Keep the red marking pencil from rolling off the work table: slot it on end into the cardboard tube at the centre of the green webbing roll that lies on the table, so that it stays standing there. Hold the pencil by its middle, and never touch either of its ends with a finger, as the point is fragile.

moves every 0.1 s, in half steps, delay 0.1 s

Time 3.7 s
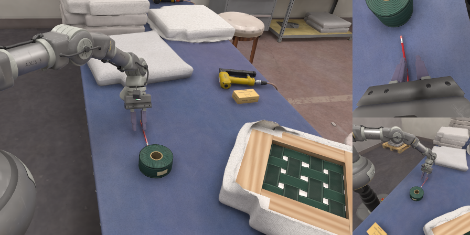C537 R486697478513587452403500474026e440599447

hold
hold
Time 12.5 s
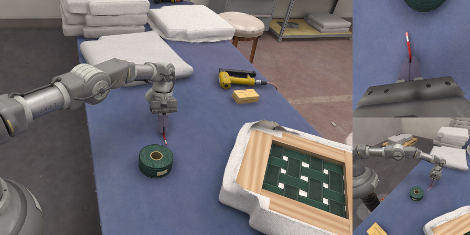C537 R508700484508595469403500476005e452624439

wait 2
R498492499
R498480499503502499500
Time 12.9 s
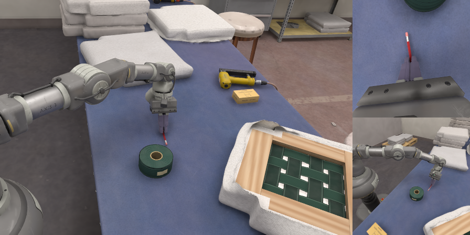C537 R508700484508595468403500476005e452624439

R499458495511506497500
R499438490522510494500
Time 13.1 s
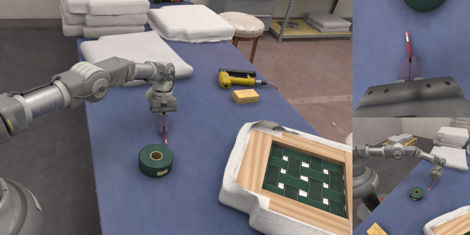C537 R508699484508595469403501477005e452622439

R497414482533516492500
R493400473538518490500
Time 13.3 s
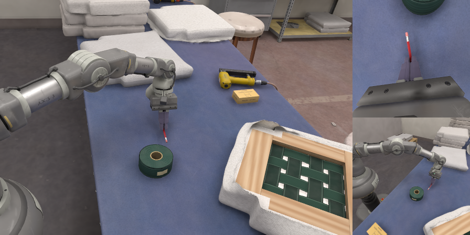C537 R509694483509596474402503480005e452613438

R492394463543522491500
R491394453543522491500
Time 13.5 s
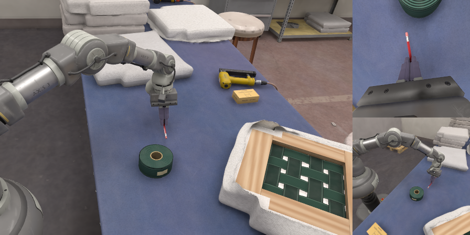C537 R508687482511598484401508485005e451598435

R489402447546524490500
R490412443546524490500
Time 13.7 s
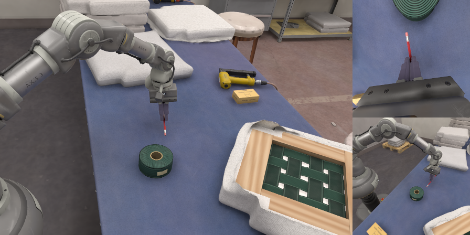C537 R508678478513599495401512492005e449583429

R490428443546524490500
R491442444544522489500
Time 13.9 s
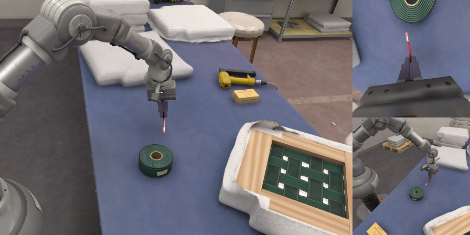C537 R507672474516599507401516500005e447572421

R493456445544522489500
R492470447544522489500
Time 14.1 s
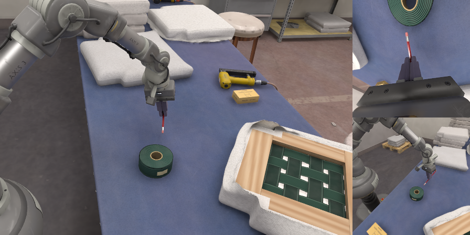C537 R507667470519597518402518508005e445563414

R492482447546522490500
R493492445546524490500
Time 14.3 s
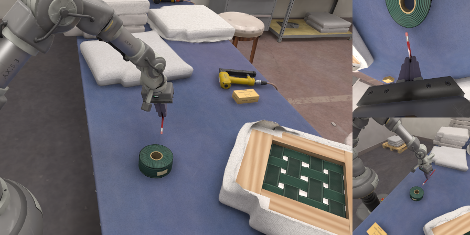C537 R506665466523593528403519516005e444558407

R493498445546524490500
R495500446544524489500
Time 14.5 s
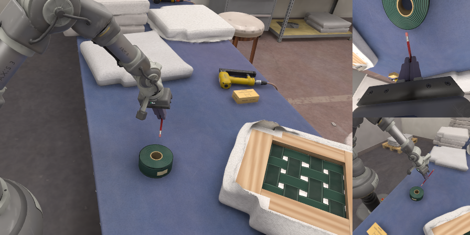C537 R506665462528589537405519525005e445554399

R495500446544522489500
R495500446545522487500
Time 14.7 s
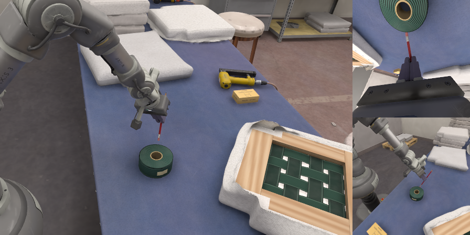C537 R505665458533583545407519533005e448553391

R496500449547522488500
R496498449547522488500
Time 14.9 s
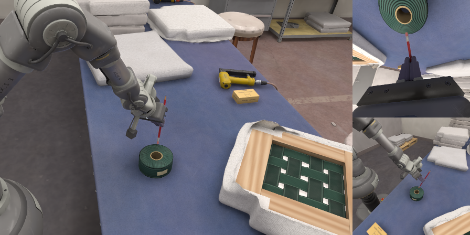C537 R505665453538576552410517540005e452554381

R496498451547524488500
R495498453547524488500e555574372
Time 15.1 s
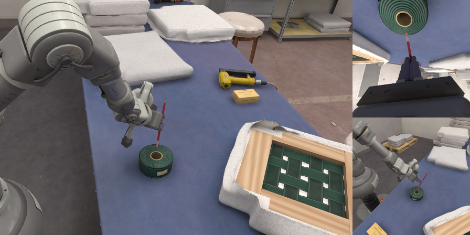C537 R504666449544568558413515547005e457557370

R495498457547522488500e553584383
R497498461547522488500e551592395
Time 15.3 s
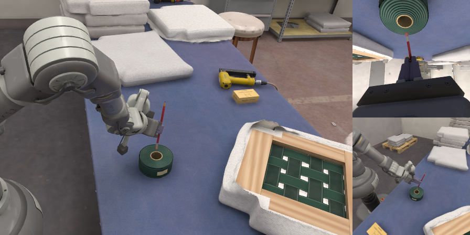C537 R504665446550560563417511555005e461562361

R498498468543520491500
R497500477536516491500
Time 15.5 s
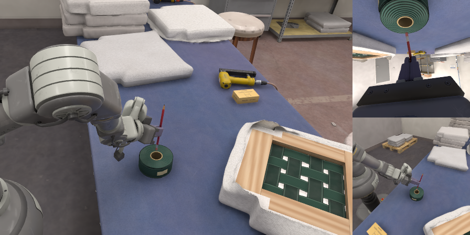C537 R504665443555550567421507560005e465568352

R498500487525512494500
R500502493516508496500
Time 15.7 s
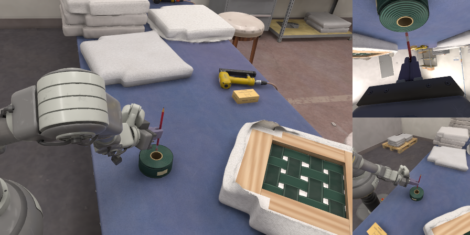C537 R504665441559543569423502564005e468574347

hold
hold
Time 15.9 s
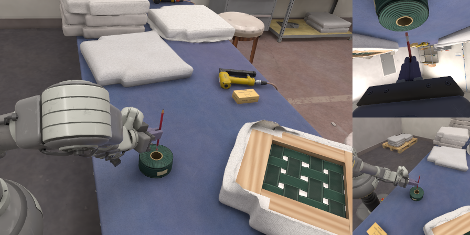C537 R504665441561539569425500566005e470578344

hold
hold
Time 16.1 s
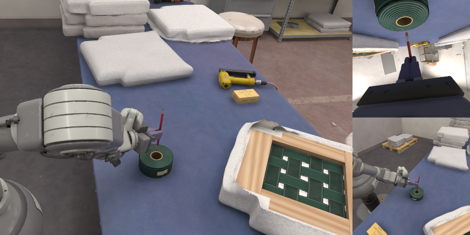C537 R504665440561538569425500566005e471579344

R500508500
R500516500
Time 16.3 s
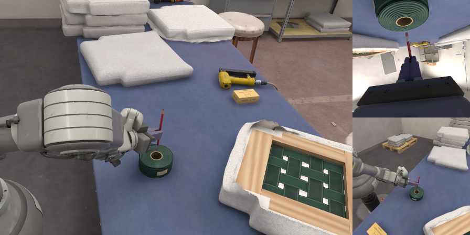C537 R504665440561538569425500566005e471579344

R500532500
R502546501
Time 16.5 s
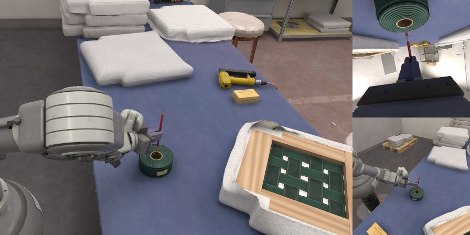C537 R504667440561538569425500566005e471580344

R504558505
R509562508
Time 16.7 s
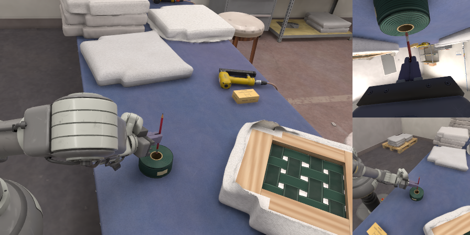C537 R504670441561538569425500566005e473583344

R508562510e530566508
R508556510e525560508
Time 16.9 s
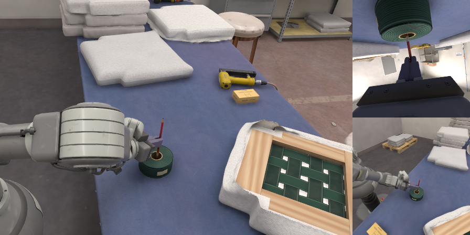C537 R505675441561538569425500566005e475588345

R507546509e520550505
R506534506
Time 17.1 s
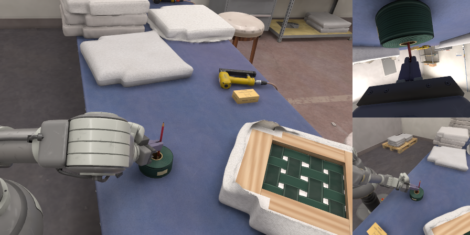C537 R505680442561538569425500566005e477593346

R504522505
hold
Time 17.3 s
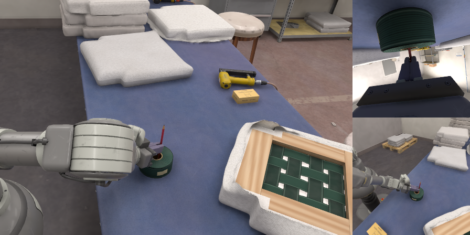C537 R506682442561538569425500566005e479596346

R502506501
hold
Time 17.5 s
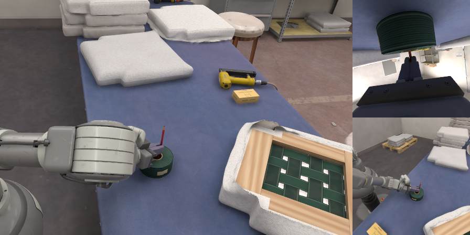C537 R506683443561538569425500566005e479597346

hold
hold
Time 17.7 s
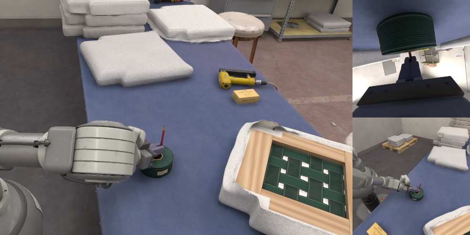C537 R506683443561538569425500566005e479598346

hold
R500498500500500500525
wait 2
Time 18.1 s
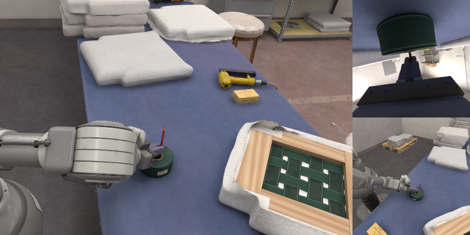C537 R506683443561538569425500566005e479598346

hold
hold
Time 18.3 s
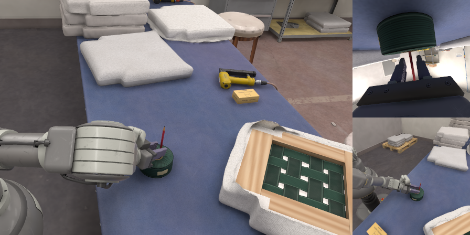C537 R506683443561538569425500566030e479598346

hold
R495500497500500500510
R491498492
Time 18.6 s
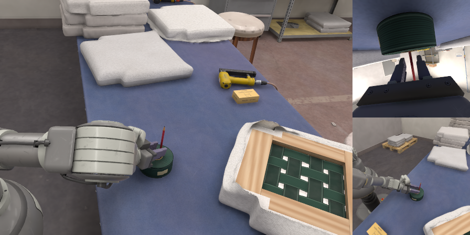C537 R506683443561538569425500566030e479598346

R480496479500500500521
R466494463
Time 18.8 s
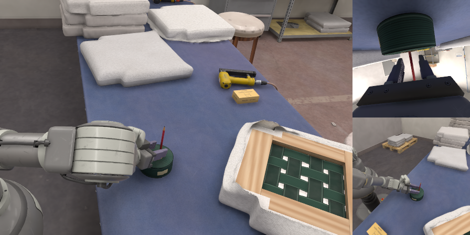C537 R506683442561538569425500566040e479598346

R453490449500500500522
R446488438
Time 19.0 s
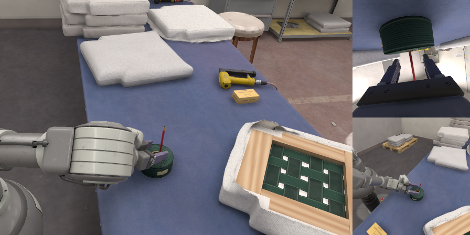C537 R504683440561538569425500566061e479597345

R443488436500500500512e477488445
R445488440e477494449
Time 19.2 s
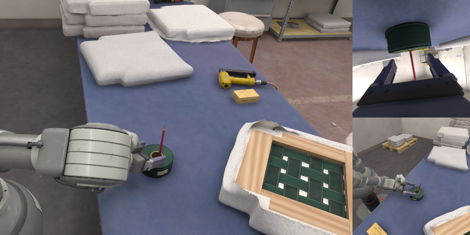C537 R500682436561538569425500566083e477596341

R454492452e482496457
R469494466
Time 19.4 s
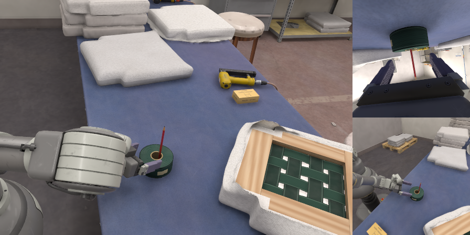C537 R495681431561538569425500566094e475595337

R483496481
R492498490
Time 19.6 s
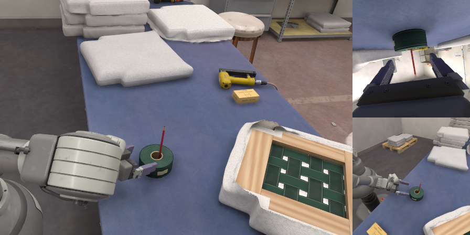C537 R492681427561538569425500566094e474594334

hold
hold
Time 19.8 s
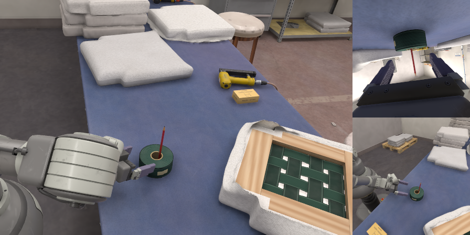C537 R492680426561538569425500566094e474594333

hold
hold
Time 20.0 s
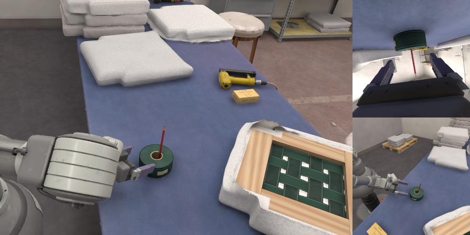C537 R491681426561538569425500566094e474594333

hold
hold
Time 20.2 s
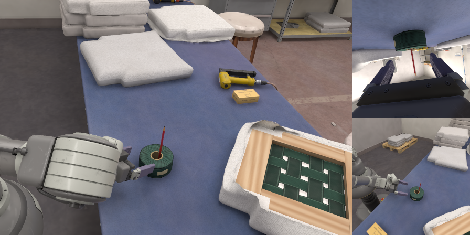C537 R491681426561538569425500566094e474594333

hold
hold
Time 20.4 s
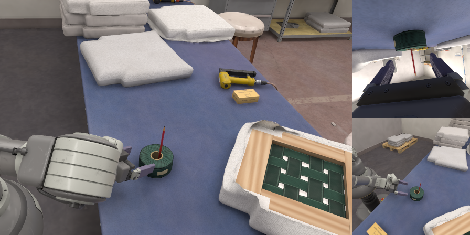C537 R491681426561538569425500566094e474594333

hold
hold
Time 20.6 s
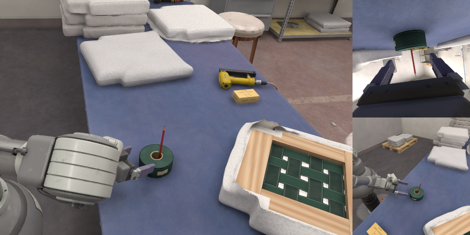C537 R491681426561538569425500566094e474594333

done
